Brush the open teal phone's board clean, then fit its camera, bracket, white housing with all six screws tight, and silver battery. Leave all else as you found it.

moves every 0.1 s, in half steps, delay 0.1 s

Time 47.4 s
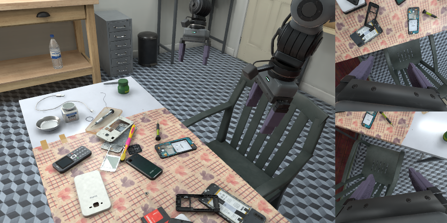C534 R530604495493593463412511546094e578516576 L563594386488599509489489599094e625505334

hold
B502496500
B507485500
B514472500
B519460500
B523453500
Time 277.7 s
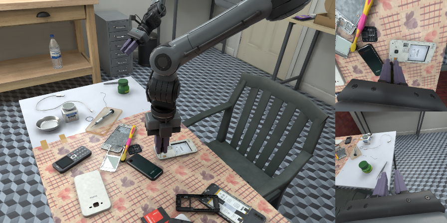C534 R454616544442558443430500571022e500535649 L502635396499600500597501524010e561520397

L501490501500496500500
L499482501500486500500
L498482504500460500500
L500488511501432499500
L502496514501416499500
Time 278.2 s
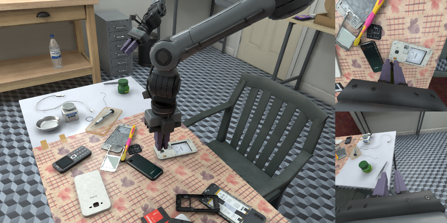C534 R454616544442557443430500571022e500535649 L502632398500600500586500552010e563520396

L502500517500408500500
L502502517500402500500
L501502518500400500500
L501502518500398500500
L502502517500396500500e501514499
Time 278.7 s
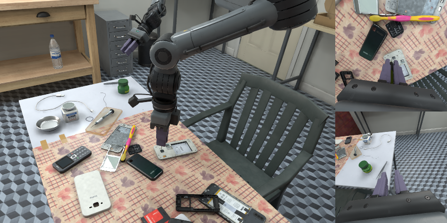C534 R454616544442558443430500571022e500535649 L502632403500600500509500600010e566526395

L501500516500396500500
L499500517500396500500
L501502518500396500500
L501502518500396500500
L501502518500396500500
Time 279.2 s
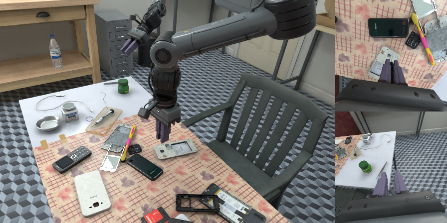C534 R454616544442558443430500571022e500535649 L502632407500600500421500561010e568531395

L499502517500396500500
L499500517501396499500e500514503
L499500517500396500500e500514503
L499502517500396500500e500516503
L501502518500396500500e500516503
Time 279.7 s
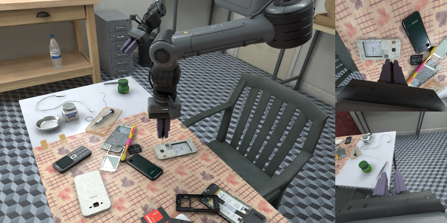C534 R454616544442558443430500571022e500535649 L502632412500600500406500466010e568536396

L501500516500400500500e503516503
L500500514500404500500e503514503
L501502516501402499500e497504503
L499502517500398500500e494500503
L499500517500396500500e493492501
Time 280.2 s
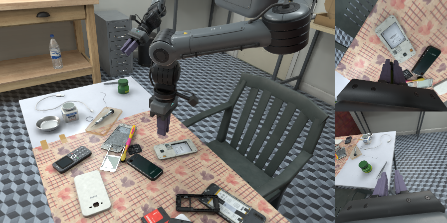C534 R454616544442558443430500571022e500535649 L503633416500600500474500404010e568538397

L501500516500398500500e496496501
L501502513500406500500e501506501
L501506513501420501500e496498501
L503508509500448500500e497494500
L500506503500474500500
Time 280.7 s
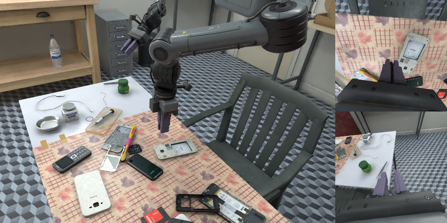C534 R454616544442558443430500571022e500535649 L503634420500600500549500413010e567538397

L500506500500490500500
hold
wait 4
L500498500
hold
hold
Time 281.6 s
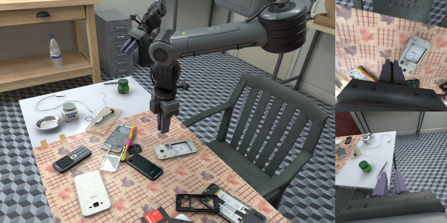C534 R454616544442558443430500571022e500535649 L503634420500600500553500415010e567538397

hold
L500506500
L500512500
L501512501
L501510501
hold
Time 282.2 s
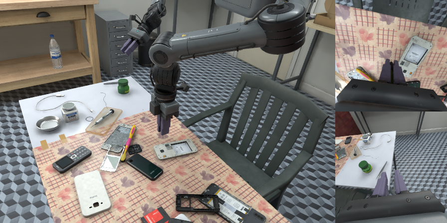C534 R454616544442558443430500571022e500535649 L503636420500600500553500415010e566539398

L501502501
hold
L501500501
L501496501
L500492500
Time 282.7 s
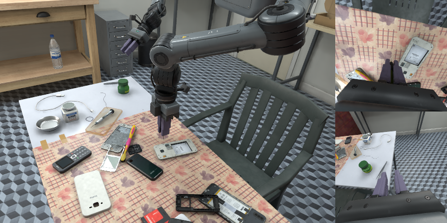C534 R454616544442558443430500571022e500535649 L503637421500600500553500415010e567539397

L500482500
L502476496501496499500
L508478485501488499500
L514484471500478500500
L523492454500464500500
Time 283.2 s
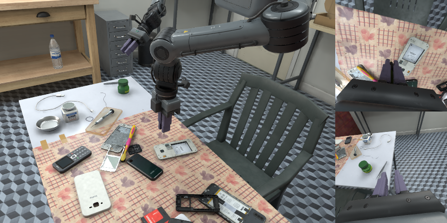C534 R454616544442558443430500571022e500535649 L504632418500600500558500419010e570537396

L529500440500452500500
L532504432500448500500
L531506430500446500500e539492486
L526508446500456500500
L517508462500470500500
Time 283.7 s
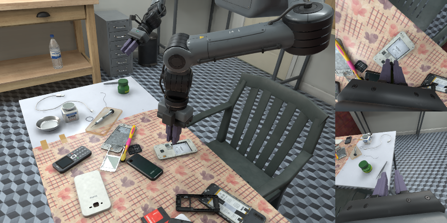C534 R454616544442558443430500571022e500535649 L512632401500600500588500453010e580536392

L508510482500486500500
L502510496
hold
hold
hold
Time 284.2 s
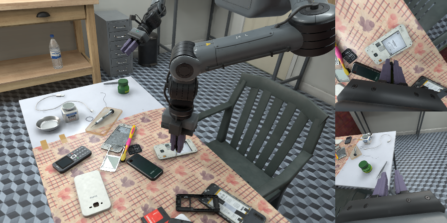C534 R454616544442558443430500571022e500535649 L514634398500600500592500462010e581537392

hold
hold
hold
hold
hold
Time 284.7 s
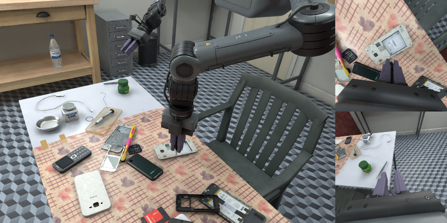C534 R454616544442558443430500571022e500535649 L514634398500600500592500462010e581537392

hold
hold
hold
L500502500
L499504501
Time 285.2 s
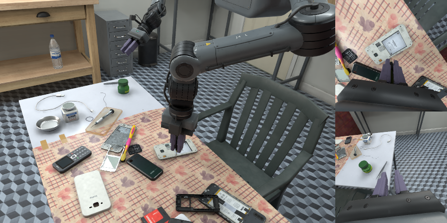C534 R454616544442558443430500571022e500535649 L514634398500600500592500462010e581537392

L498502507
L497500511
L495500510
L498500507
L498500504
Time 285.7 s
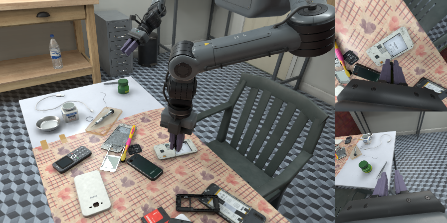C534 R454616544442558443430500571022e500535649 L513635400500600500592500462010e580538392

hold
hold
hold
L501498499
hold
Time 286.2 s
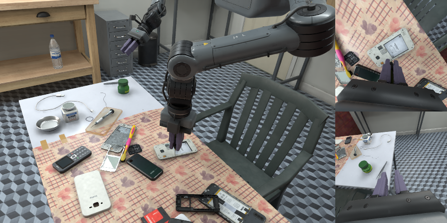C534 R454616544442558443430500571022e500535649 L513635400500600500592500462010e580538392

L500500497
L500500497
hold
L501502499
L501502499
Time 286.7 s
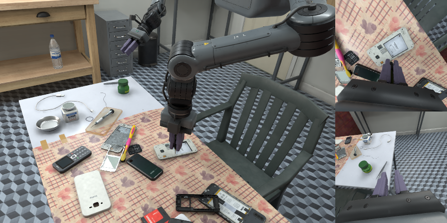C534 R454616544442558443430500571022e500535649 L513635400500600500592500462010e580538392

hold
hold
hold
hold
hold
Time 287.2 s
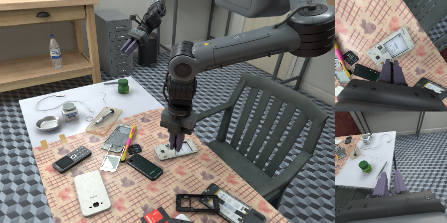C534 R454616544442558443430500571022e500535649 L513635400500600500592500462010e580538392

hold
hold
L501500499
hold
L501498499
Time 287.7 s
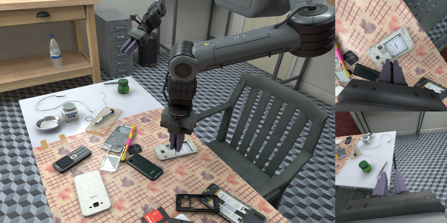C534 R454616544442558443430500571022e500535649 L513635399500600500592500462010e580538392

hold
hold
L501500499
hold
hold
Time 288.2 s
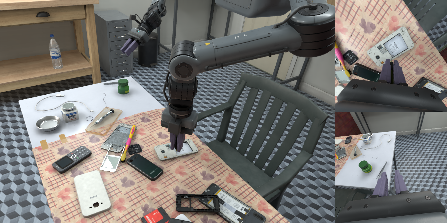C534 R454616544442558443430500571022e500535649 L514635399500600500592500462010e581537392

hold
hold
hold
hold
hold
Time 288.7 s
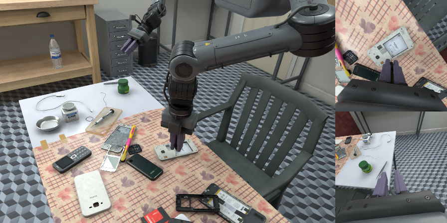C534 R454616544442558443430500571022e500535649 L514635399500600500592500462010e581537392

hold
L500502500
hold
hold
hold
hold
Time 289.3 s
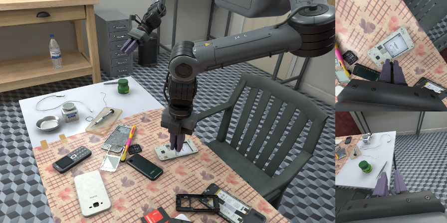C534 R454616544442558443430500571022e500535649 L514635399500600500592500462010e581538392

L501500499
hold
L501498499
L501498499
hold
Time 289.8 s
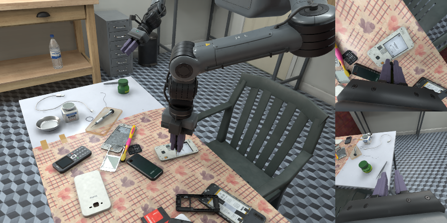C534 R454616544442558443430500571022e500535649 L514635399500600500592500462010e581538392

L501500499
hold
hold
hold
hold
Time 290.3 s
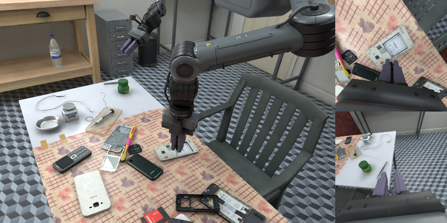C534 R454616544442558443430500571022e500535649 L514635399500600500592500462010e581537392

hold
hold
hold
hold
L500502500
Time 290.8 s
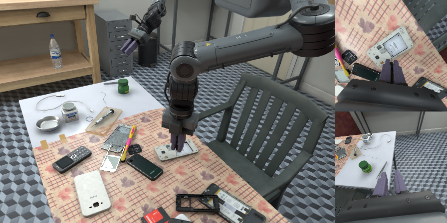C534 R454616544442558443430500571022e500535649 L514635399500600500592500462010e581537392

hold
L500500500
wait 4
L501502499
hold
L500502500
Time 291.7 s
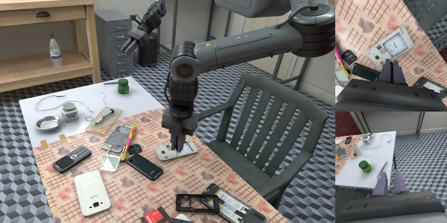C534 R454616544442558443430500571022e500535649 L514635399500600500592500462010e581538392

hold
hold
L501504501500548500500
L501506501500598500500
L503506503500614500500e496486498
L503506503500614500500
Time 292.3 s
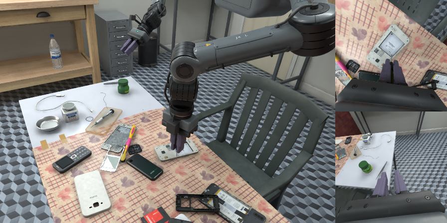C534 R454616544442558443430500571022e500535649 L514635399500600500565500424010e581536391

L503506503500616500500
L503506503499618499500e492484500
L503506503499616499500
L503506503500616500500
L504506502500618500500
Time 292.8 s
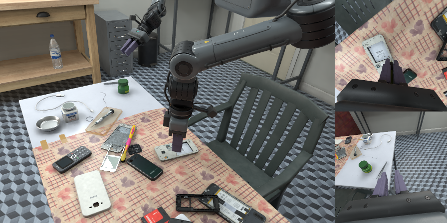C534 R454616544442558443430500571022e500535649 L514635399500600500462500408010e579532391

L504506502500618500500e492480500
L504506502499616499500
L504506502499616499500
L503506500500616500500
L503506500500616500500
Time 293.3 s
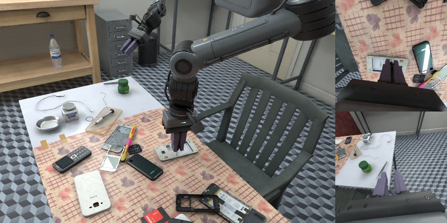C534 R454616544442558443430500571022e500535649 L514635399500600500402500482010e577528391

L503506500500616500500e486480502
L503506500500618500500
L503506500500618500500
L503506500500616500500
L503506500500616500500e493496501
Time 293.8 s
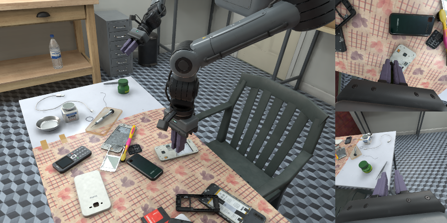C534 R454616544442558443430500571022e500535649 L515635399500600500450500586010e574522392

L503506500500616500500
Re501500501 L503506500500618500500e499500501
L501506501500618500500e501504501
L501506501500616500500e500508500
L501506501500616500500
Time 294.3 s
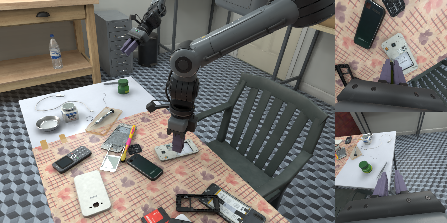C534 R454616544442557443430500571022e500535649 L515635399500600500554500584010e574522392

L501506501500618500500
L501506501500610500500
L501506501500568500500
L501506501500524500500
hold
